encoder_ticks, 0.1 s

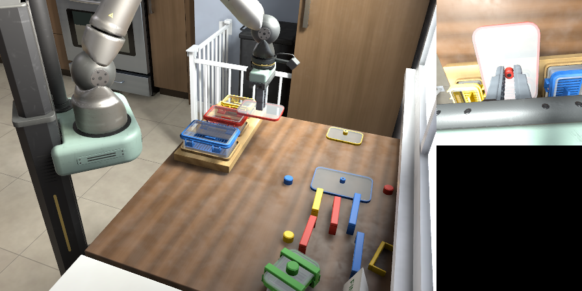R joints -10 27 -32 112 19 46 11, 488 -131 124, 0 -1 -100, -69 -73 1, 12. Torso joints 495. Base. Camera -36 -1087 686, 31 78 -55, 93 -37 1
1933,2354,1683,3325,2262,2569,2174,12,495,0,0,2048

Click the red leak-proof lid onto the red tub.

1863,2285,1671,3437,2233,2521,2233,0,495,0,0,2048
